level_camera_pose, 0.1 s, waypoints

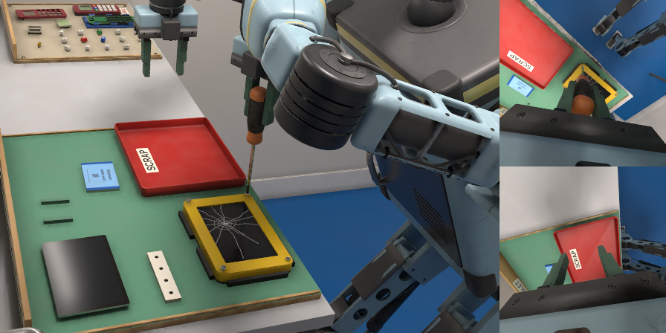R -101 543 1230, 1 100 2, 93 -2 36, 56. L 80 507 1016, 0 100 0, 76 -1 -65, 29. Base. Camera 708, 7 52 85, 99 -13 0
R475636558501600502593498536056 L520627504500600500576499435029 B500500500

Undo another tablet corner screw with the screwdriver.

R475636557501600501594498535056 L520627504500600500553500415000
